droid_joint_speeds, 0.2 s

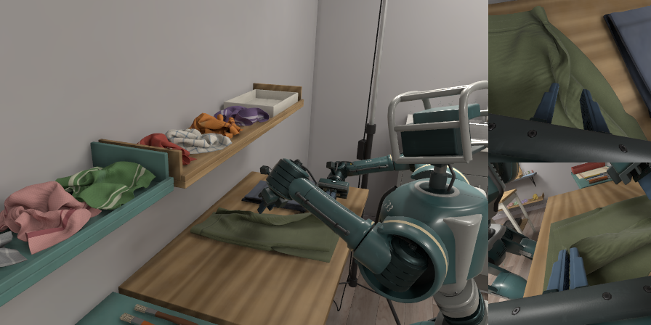R joints 91 73 -106 93 -16 77 -102, 401 -248 876, -17 94 -31, 98 18 0, 4. L joints 114 -2 -118 79 -94 49 68, 572 -101 874, 55 -21 -81, -34 -94 1, 33. Torso joints 247. Base. Camera -86 1028 1509, 52 -78 -33, -83 -56 1

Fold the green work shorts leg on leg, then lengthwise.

[0.00, 0.00, 0.00, 0.00, 0.00, 0.00, 0.00, 0.98, -0.08, -0.10, -0.07, -0.07, -0.07, 0.05, 0.27, 0.70, 0.000, 0.000, 0.000, 0.00]
